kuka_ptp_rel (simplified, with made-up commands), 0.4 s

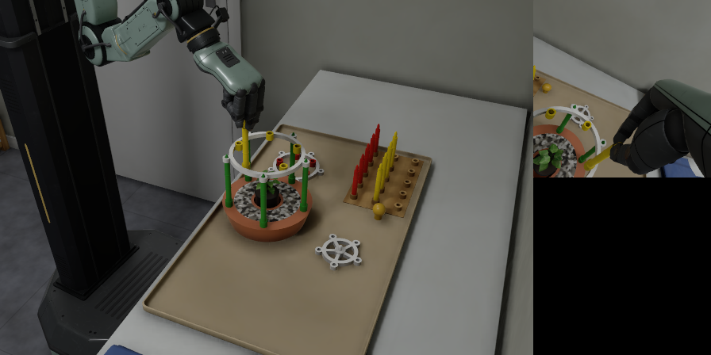R joints 15 0 127 3 -87 -3, 538 -88 302, 4 0 -100, 98 -18 4, 0, tips 19 47 149, 23 67 150, 8 54 75, -13 51 67. Torso joints 825. Base. Camera 1054 -924 907, -39 70 -60, 87 49 0

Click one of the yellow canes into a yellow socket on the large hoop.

PTP_REL {A1 -0.03, A2 0.40, A3 0.24, A4 -0.01, A5 -0.68, A6 0.07}
